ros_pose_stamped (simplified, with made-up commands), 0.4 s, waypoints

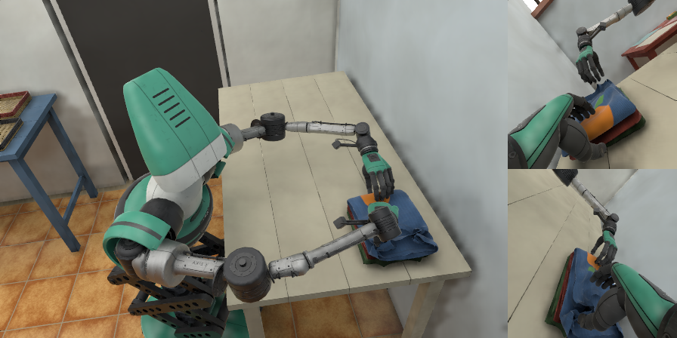R 654 78 909, 11 16 -98, -11 98 14, 63, tips 15 8 125, 21 86 126, 4 86 125, -13 87 122, -28 88 109. L 641 271 863, 19 -45 -87, -35 79 -49, 58, tips 15 -10 124, 21 -83 125, 4 -84 126, -12 -84 121, -28 -86 109. Base. Camera 606 -648 1751, -29 71 -65, 95 29 -11
right_pose: {position: {x: 0.6539, y: 0.0780, z: 0.9093}, orientation: {x: -0.052, y: 0.994, z: 0.075, w: 0.057}}
right_gripper: {position: 0.0633}
right_thumb: {thumb_x: 0.0150, thumb_y: 0.0077, thumb_z: 0.1246}
right_index: {index_x: 0.0212, index_y: 0.0862, index_z: 0.1256}
right_middle: {middle_x: 0.0037, middle_y: 0.0859, middle_z: 0.1250}
right_ring: {ring_x: -0.0127, ring_y: 0.0867, ring_z: 0.1216}
right_little: {little_x: -0.0276, little_y: 0.0880, little_z: 0.1089}
left_pose: {position: {x: 0.6409, y: 0.2706, z: 0.8626}, orientation: {x: -0.200, y: 0.946, z: -0.250, w: 0.049}}
left_gripper: {position: 0.0579}
left_thumb: {thumb_x: 0.0152, thumb_y: -0.0104, thumb_z: 0.1245}
left_index: {index_x: 0.0212, index_y: -0.0831, index_z: 0.1253}
left_middle: {middle_x: 0.0041, middle_y: -0.0835, middle_z: 0.1257}
left_ring: {ring_x: -0.0124, ring_y: -0.0843, ring_z: 0.1213}
left_little: {little_x: -0.0278, little_y: -0.0862, little_z: 0.1091}
base: {forward: 0.0000, left: 0.0000, turn_left: 0.000}

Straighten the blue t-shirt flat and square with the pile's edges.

right_pose: {position: {x: 0.6540, y: 0.0779, z: 0.9092}, orientation: {x: -0.052, y: 0.994, z: 0.075, w: 0.057}}
right_gripper: {position: 0.0634}
right_thumb: {thumb_x: 0.0152, thumb_y: 0.0082, thumb_z: 0.1246}
right_index: {index_x: 0.0211, index_y: 0.0864, index_z: 0.1256}
right_middle: {middle_x: 0.0037, middle_y: 0.0861, middle_z: 0.1250}
right_ring: {ring_x: -0.0126, ring_y: 0.0870, ring_z: 0.1215}
right_little: {little_x: -0.0275, little_y: 0.0879, little_z: 0.1089}
left_pose: {position: {x: 0.6420, y: 0.2673, z: 0.8584}, orientation: {x: -0.200, y: 0.946, z: -0.250, w: 0.048}}
left_gripper: {position: 0.0433}
left_thumb: {thumb_x: 0.0153, thumb_y: -0.0174, thumb_z: 0.1245}
left_index: {index_x: 0.0212, index_y: -0.0747, index_z: 0.1254}
left_middle: {middle_x: 0.0041, middle_y: -0.0742, middle_z: 0.1257}
left_ring: {ring_x: -0.0124, ring_y: -0.0759, ring_z: 0.1213}
left_little: {little_x: -0.0278, little_y: -0.0769, little_z: 0.1091}
base: {forward: 0.0001, left: -0.0001, turn_left: 0.000}
